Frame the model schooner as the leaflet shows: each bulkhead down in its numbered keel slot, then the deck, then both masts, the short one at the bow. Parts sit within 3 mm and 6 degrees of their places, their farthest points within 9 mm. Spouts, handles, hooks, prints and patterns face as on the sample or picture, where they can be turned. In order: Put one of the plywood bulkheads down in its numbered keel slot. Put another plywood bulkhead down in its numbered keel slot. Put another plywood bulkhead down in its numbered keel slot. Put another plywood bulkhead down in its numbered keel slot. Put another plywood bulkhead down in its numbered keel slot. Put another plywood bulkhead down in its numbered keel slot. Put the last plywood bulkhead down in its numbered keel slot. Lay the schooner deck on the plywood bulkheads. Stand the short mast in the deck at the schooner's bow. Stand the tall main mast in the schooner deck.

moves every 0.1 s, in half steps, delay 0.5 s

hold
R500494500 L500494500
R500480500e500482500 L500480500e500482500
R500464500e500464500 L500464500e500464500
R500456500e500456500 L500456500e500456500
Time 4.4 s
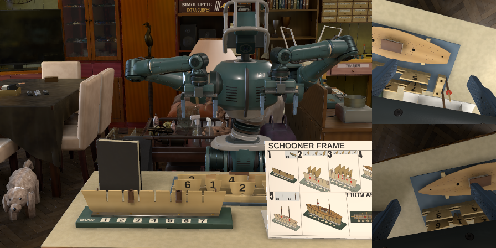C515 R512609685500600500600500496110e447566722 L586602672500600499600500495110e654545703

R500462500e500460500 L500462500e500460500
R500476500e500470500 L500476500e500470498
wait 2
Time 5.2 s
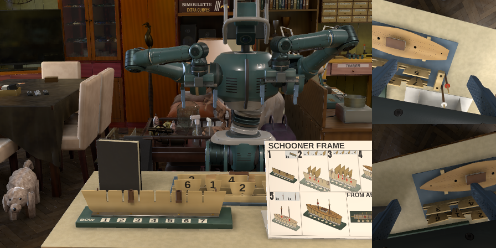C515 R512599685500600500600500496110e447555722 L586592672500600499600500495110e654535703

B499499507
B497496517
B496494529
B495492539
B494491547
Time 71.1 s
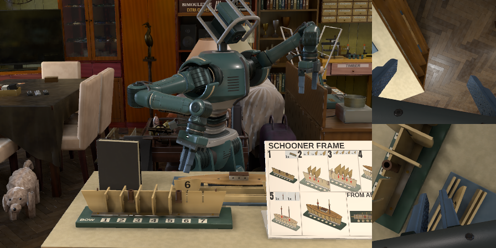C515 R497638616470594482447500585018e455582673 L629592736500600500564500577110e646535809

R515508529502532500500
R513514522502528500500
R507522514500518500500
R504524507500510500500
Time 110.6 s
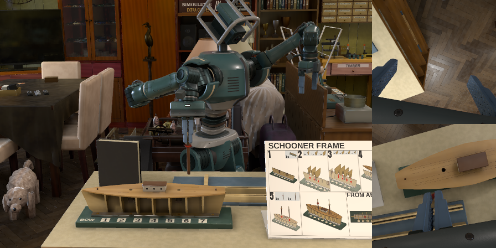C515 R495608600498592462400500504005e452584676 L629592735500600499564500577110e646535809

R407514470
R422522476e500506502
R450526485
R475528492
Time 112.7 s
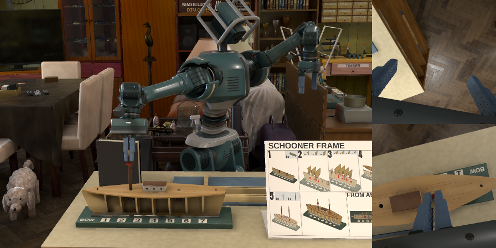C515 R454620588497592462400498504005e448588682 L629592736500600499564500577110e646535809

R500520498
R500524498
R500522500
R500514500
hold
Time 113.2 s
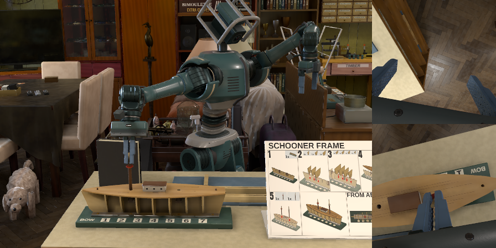C515 R454621588497592462400498504005e448588682 L629592736500600499564500577110e646535809

hold
R500508500
R500504500500500500519
R500502500
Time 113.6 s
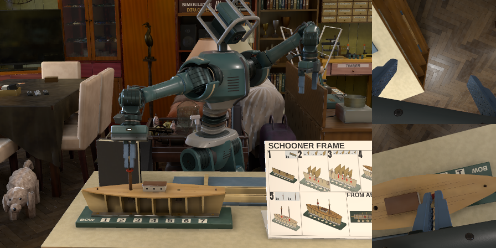C515 R454624588497592461400498504005e447588683 L629592736500600499564500577110e646535809

hold
hold
hold
hold
R500482500e502502499
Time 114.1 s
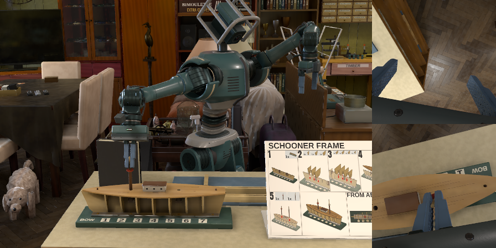C515 R455624588496592461400498504012e447589683 L629592736500600500564500577110e646535809

R500458500e506498491
R502434500e510490486
R504422501e513484481
R516434502500498500500e512488485
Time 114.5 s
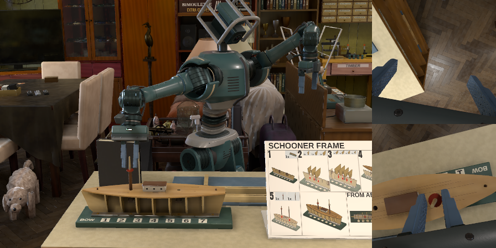C515 R455624588497592461400498504024e447588683 L629592736500600500564500577110e646535809

R533454506
R561474511500496500500
R583492515500494500500
R598502519500492500500
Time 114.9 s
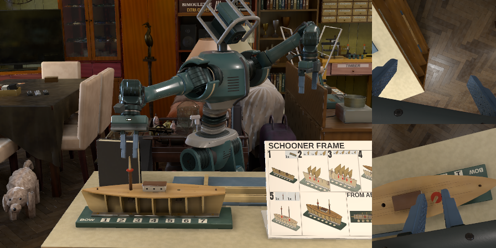C515 R455612588497592461400498504024e449587680 L629592736500600499564500577110e646534809

R602504520500492500500
R607504519502492500500
R607504519502492500500
R609504520500492498500
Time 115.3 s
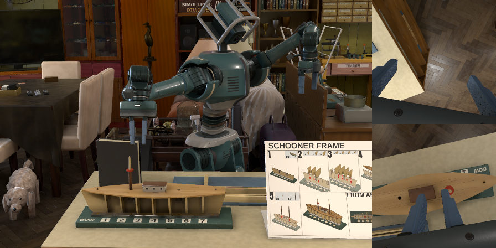C515 R467605590498592460400498501024e450585679 L629592736500600500564500577110e646535809

R606504521500492498500
R606504521500492498500
R606504521500492500500
R607504519500492500500
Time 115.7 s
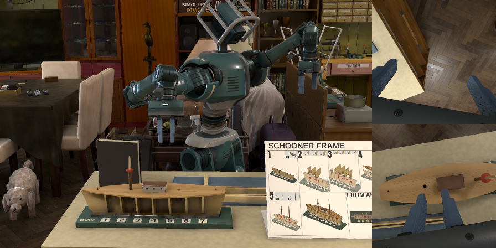C515 R490606594500592461400498495024e452583676 L629592736500600500564500577110e646535809

R609502520500492498500
R607502519500492498500
R604504520500492500500e557470469
R606504521500492500500e561464470
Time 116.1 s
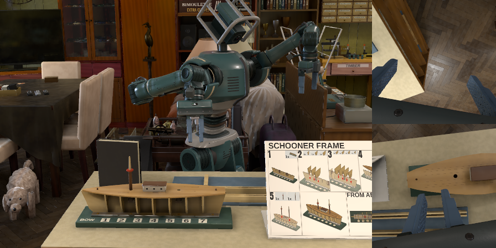C515 R513607598503592461401498489024e459578670 L629592736500600500564500577110e646535809

R607500519500492498500e567466472
R607502519500494498500e575476472
R608504521500492500500e576478476
R608506521500492500500
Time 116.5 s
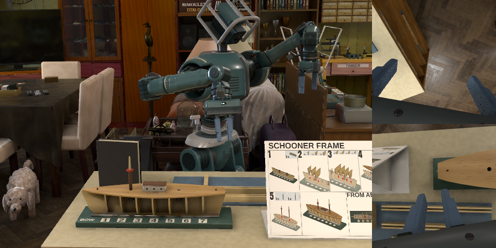C515 R536609602505592461401499483024e470573662 L629592736501600500564500577110e646535809

R607504519500492500500
R607504519500492498500
R604502520500492498500
R606502521500492500500
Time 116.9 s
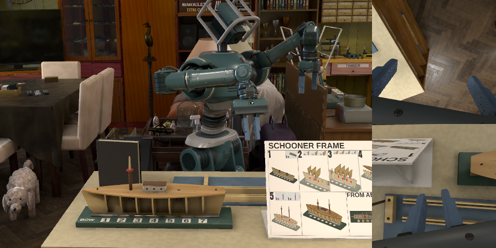C515 R559609607508592462403499478024e485567656 L629592735501600499564500577110e646534809

R604504520498492500500
R598510519499492498500
R585516516500494498500
R555522510
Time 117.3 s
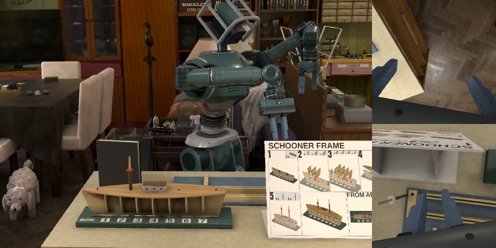C515 R582610611510592463404500472024e505564653 L629592736501600500564500577110e646535809

R530524506
R510514501498498500500
hold
hold
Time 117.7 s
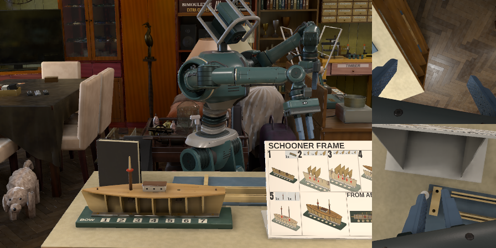C515 R603612614513592464406500467024e524564655 L629592736500600500564500577110e646535809

hold
R500514500
R500530498e498506500
R500542498
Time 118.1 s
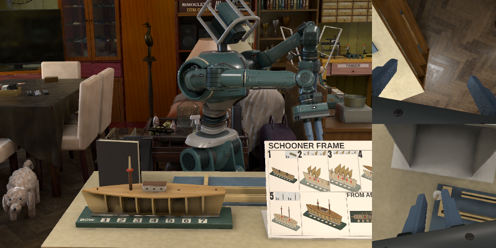C515 R607616615513592463406500466024e527565655 L629592735500600500564500577110e646535809

R500544500
R500546500
R500546500
R500540500
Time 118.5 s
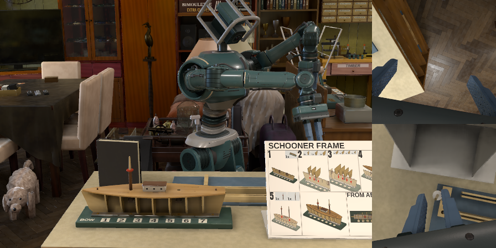C515 R607619615513592463406500466024e527566655 L629592736500600500564500577110e646535809

R500530500
R500514500
R500504500
hold
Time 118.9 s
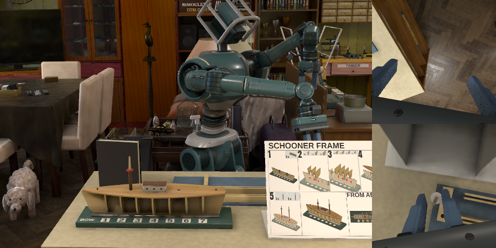C515 R607628615513592463406500466024e527570655 L629592736500600500564500577110e646535809

R500500500500500500476
hold
hold
hold
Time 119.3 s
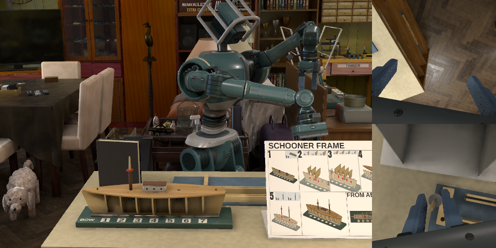C515 R607632615513592463406500466024e528571655 L629592736500600500564500577110e646535809

hold
hold
hold
hold
R500478500
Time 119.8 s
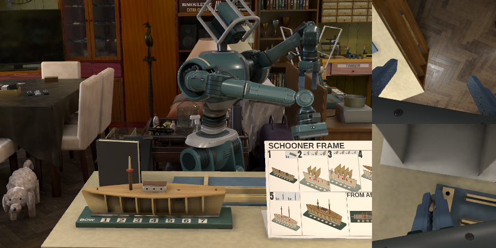C515 R607632615513592463406500466005e528571655 L629592736500600500564500577110e646535809

R500456500
R494438500
R486432498500502500500
R463446491500504500500
R440466483500506500500
R413478476502508500500
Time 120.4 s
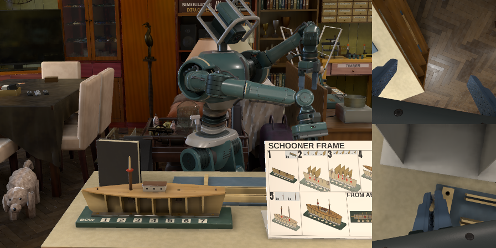C515 R607629615513592463406500466004e527569655 L629592735500600500564500577110e646535809

R398482472502510500500
R391482472500512500500e410494498
R391480472500512502500
R393478473500510502500
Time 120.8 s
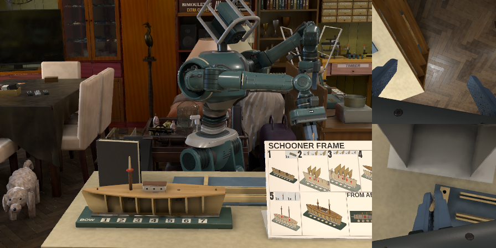C515 R602617614513592463405500468004e520565654 L629592736500600499564500577110e646535809

R394478471500510500500
R392476470500510500500
R393474473501510502500
R395474473501510502500
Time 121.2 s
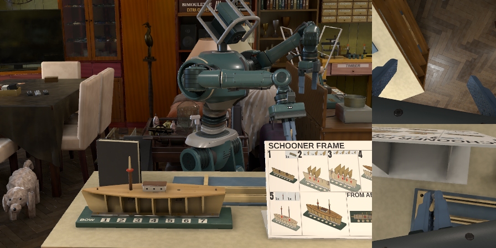C515 R580613608510592462403500475004e501564653 L629592735500600500564500577110e646535809

R393474473500512500500
R391476472500512500500
R391478472500510500500
R392482470500510502500
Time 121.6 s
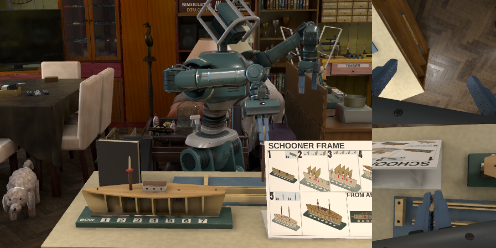C515 R557608602507592461402500482004e484567657 L629592735500600499564500577110e646535809

R390488470500510502500
R391496472500512500500
R393504473500512500500
R400512472500510502500
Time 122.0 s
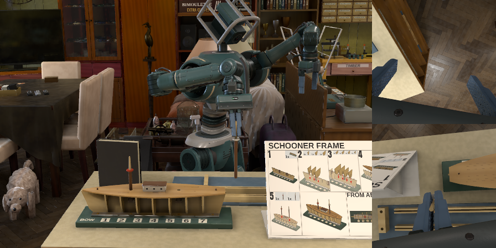C515 R533602597503592461400500491004e471571661 L629592736500600499564500577110e646535809

R413522476500508502500
R442528485
R471530493500504500500
R492520498
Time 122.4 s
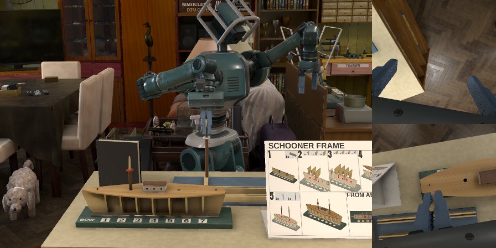C515 R510600591500592461400499499004e463576667 L629592736500600500564500577110e646535809

hold
hold
hold
R499506498
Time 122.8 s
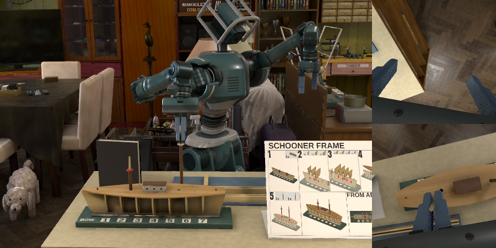C515 R494604587498592461400499503004e459578670 L629592736500600500564500577110e646535809

R499512496
R499516496498500500500
R499514498
R500514500
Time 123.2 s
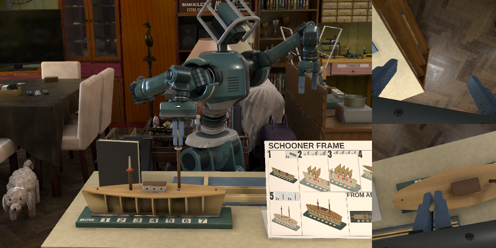C515 R493606587497592461400499504004e458579670 L629592736500600500564500577110e646535809

R500518500
R498524500
R497532497
R497532497
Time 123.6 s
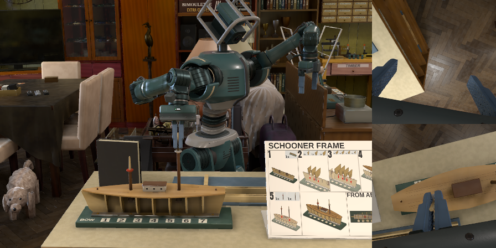C515 R493609586497592461400499504004e458579670 L629592736500600500564500577110e646535809

hold
hold
R497524497
R499516498502500500500
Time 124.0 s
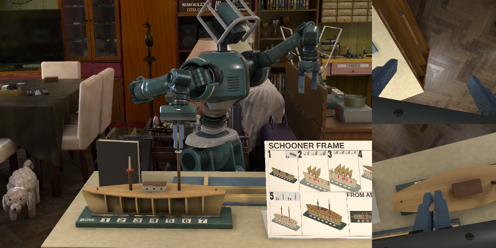C515 R493609586497591459400499504004e457579671 L629592736500600499564500577110e646535809

R500510500
R500504500500500500500
R500502500
hold
hold
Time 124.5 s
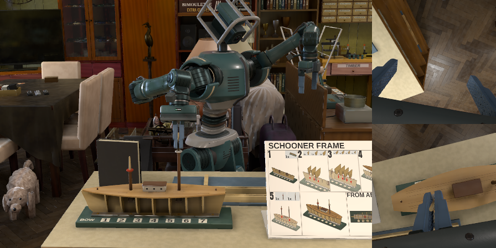C515 R494609587497591459400499504004e457579671 L629592736500600499564500577110e646535809

R500500498502500499500
R499500498
R499498498502500499500
R499498498502500499500
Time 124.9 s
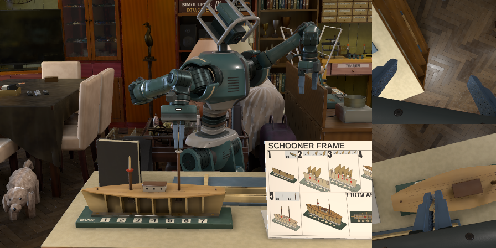C515 R494609587497591459400498504005e457580671 L629592736500600499564500577110e646535809

hold
hold
hold
R498500500
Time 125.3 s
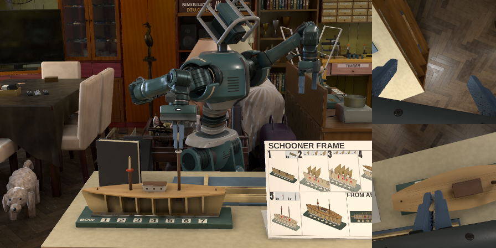C515 R493609586498592460400499504005e457579671 L629592735500600500564500577110e646535809

R498502500
R498506500
R500510500
R500512500
R498516500
R498518500
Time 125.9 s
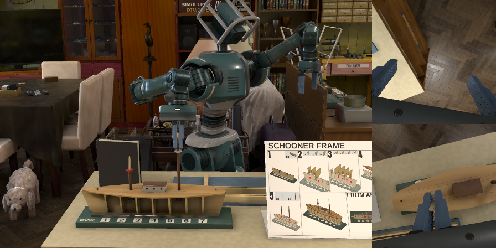C515 R493608586498592461400499504004e458579670 L629592736500600500564500577110e646535809

hold
hold
hold
R496512499
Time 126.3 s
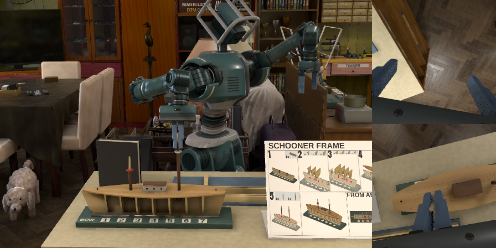C515 R493609586498592460400499504004e457579671 L629592736500600499564500577110e646535809

R496506501
R496502501
R498500501
hold
R502500500
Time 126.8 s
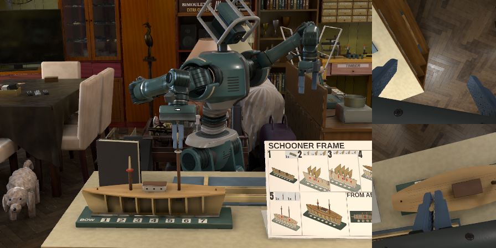C515 R493609586498591459400500504004e457579671 L629592736500600499564500577110e646535809

R500506500
R500510500
R500512500
R500512500
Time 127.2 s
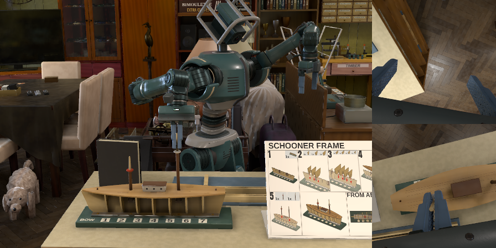C515 R492609586498592461400500504004e457579671 L629592736500600500564500577110e646535809

hold
hold
hold
R500512500
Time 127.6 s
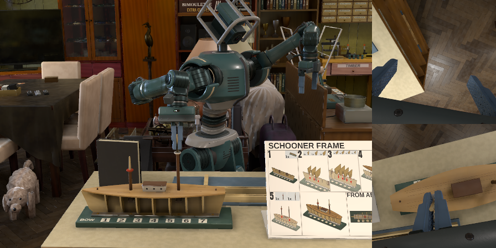C515 R493610586498592460400500504004e457579671 L629592736500600499564500577110e646535809

R500520500
R500524500502502500500
R500524500
R500522500
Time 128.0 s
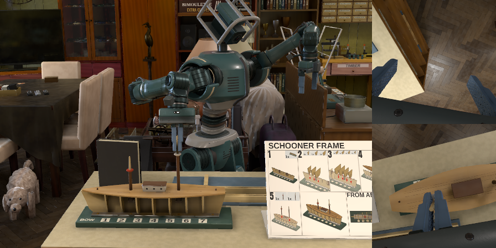C515 R493611586498592460400500504004e457580671 L629592736500600500564500577110e646535809

R500520500
R500514500
hold
hold
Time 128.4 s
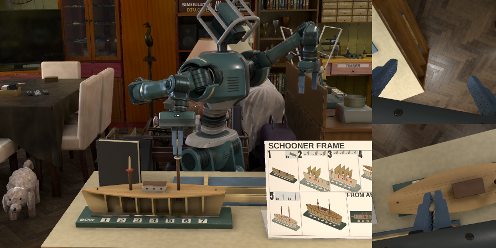C515 R493615586498592460400499504004e456580672 L629592736500600500564500577110e646535809

R500508500502500500500
R500504500500500500520
R500504500
hold
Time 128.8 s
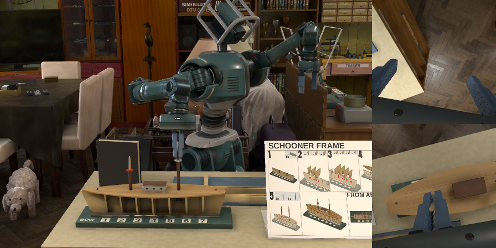C515 R493616587497592460400499504004e456580672 L629592736500600499564500577110e646535809

hold
hold
hold
hold
hold
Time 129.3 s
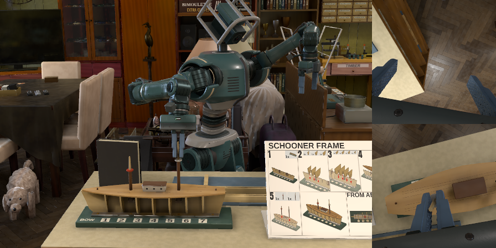C515 R493617587497592460400499504018e456580672 L629592735500600500564500577110e646535809

R500480500
R500460500
R500436500
R500420502500500500540
R502420509500500500540
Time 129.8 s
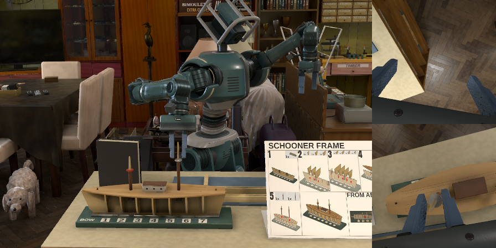C515 R493617587497592460400499504024e456580672 L629592736500600500564500577110e646535809

R501432519500500500540
R504452540500500500540
R505468561500500500540
R505478576500500500540
